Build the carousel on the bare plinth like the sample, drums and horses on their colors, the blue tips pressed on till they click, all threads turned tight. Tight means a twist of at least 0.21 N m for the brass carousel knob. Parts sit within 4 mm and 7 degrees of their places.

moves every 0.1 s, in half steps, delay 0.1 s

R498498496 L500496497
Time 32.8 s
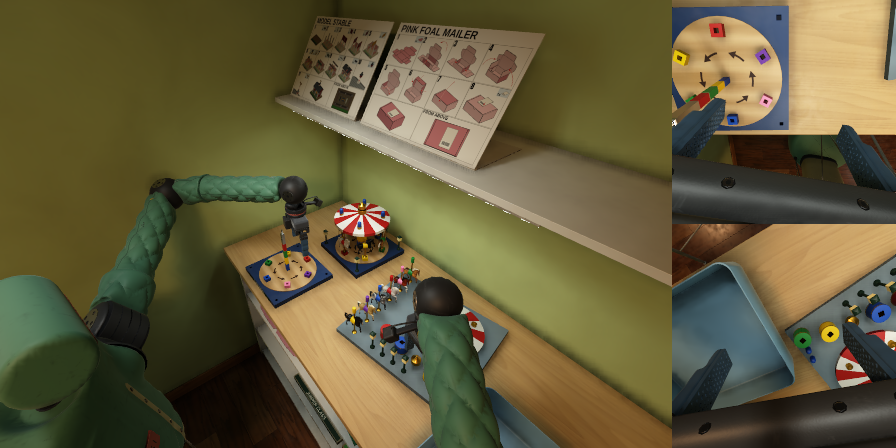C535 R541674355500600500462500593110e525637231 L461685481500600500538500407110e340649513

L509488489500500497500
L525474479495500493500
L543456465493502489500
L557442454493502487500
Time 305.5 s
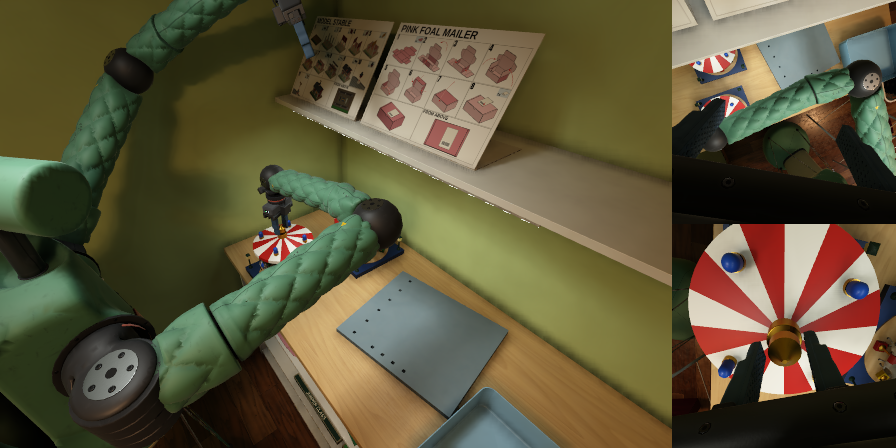C535 R442686504500600500539500592039e516611404 L483537479533594488506485401110e353543497

R501496498500392500500
R501496498500390500500
R500498497501388498500e499518504
R500498497500392500500
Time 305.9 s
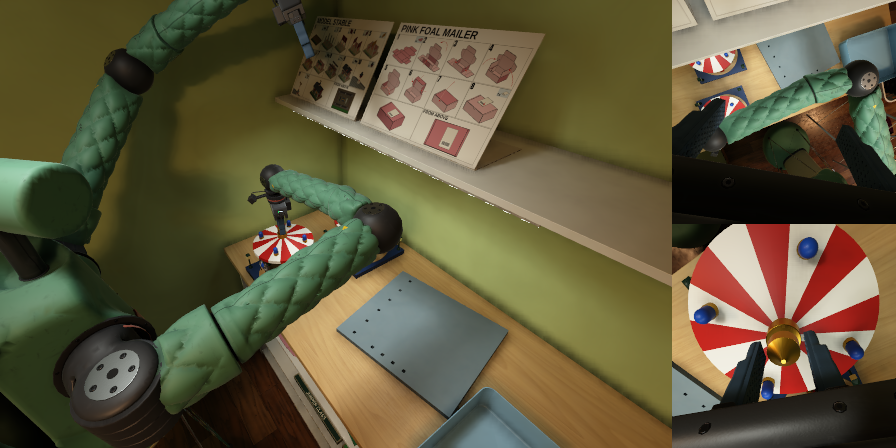C535 R442686504500600500460500591039e516613404 L483536479533594488506485401110e353543497

R500496497500390500500
R499498494500392500500
R501498496500392500500e500518503
R500498497500390500500
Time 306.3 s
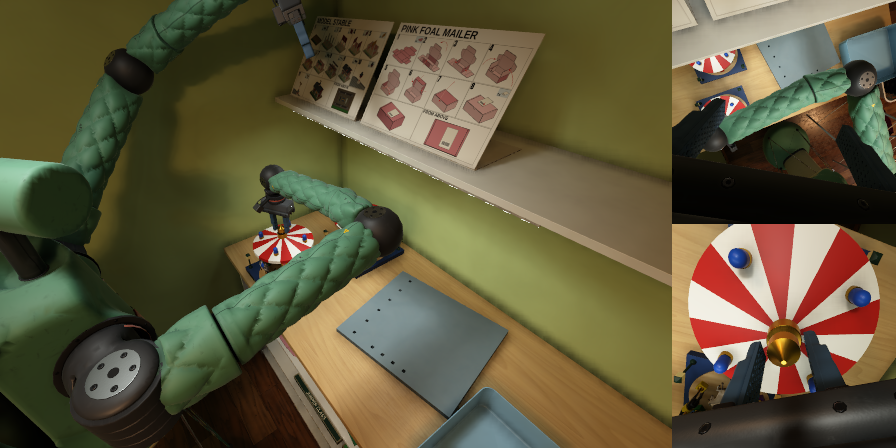C535 R442686504500600500405500531039e517616404 L483537479533594488506485401110e353543497

R500496497500398500482
R500498497500436500500
R500496497500484500500
R500496497500540500500
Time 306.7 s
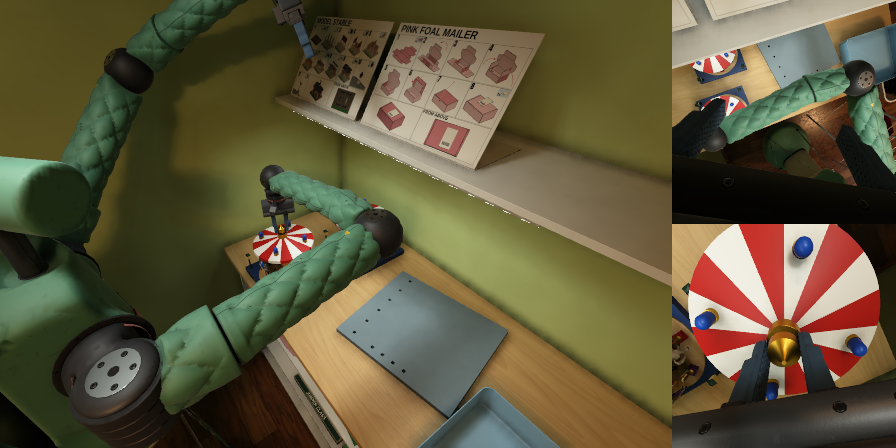C535 R442686504500600500404500474029e517617404 L483537479533594488506485401110e353543497

R500496497502582501500e496500505
R500496497502600501500
R500496497500602500490
R500496497500602500500
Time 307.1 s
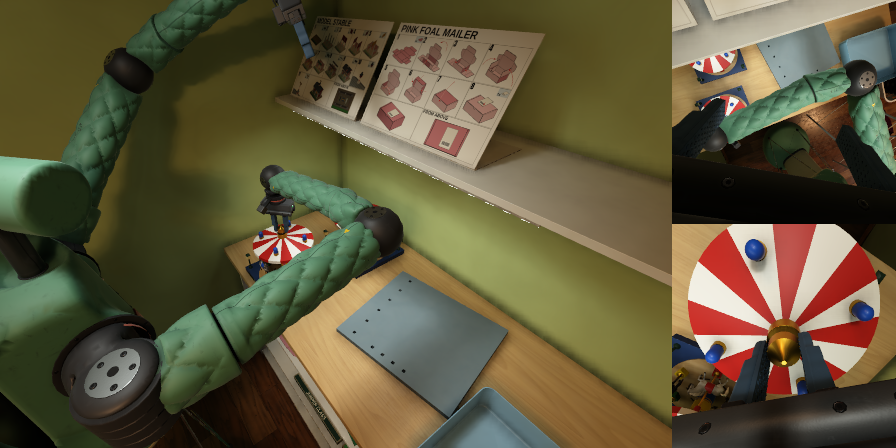C535 R442686504500600500409500541029e517615404 L483537479533594488506485401110e353543497

R500496497500604500500e496500505
R500496497500602500500
R500496497500602500500
R500496497500602500500e495494503
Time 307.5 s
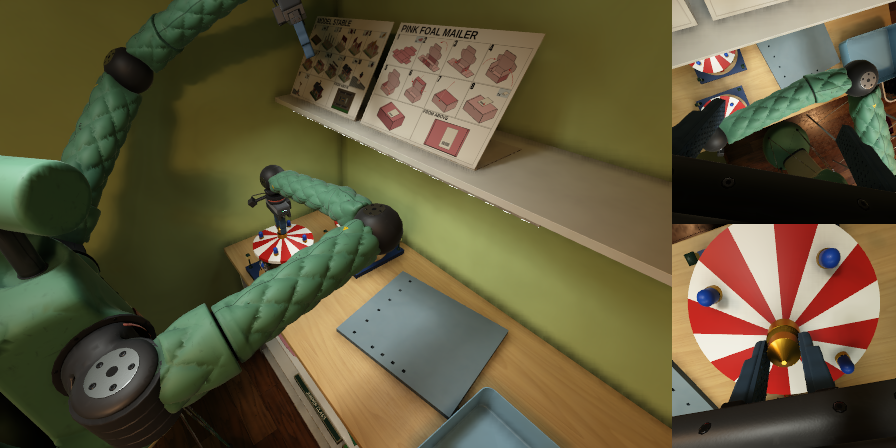C535 R442686504500600500464500593029e517614404 L483537479533594488506485401110e353543497

R500496497500602500500
R500496497500600500500
R500496497500604500500
R500496497500604500500
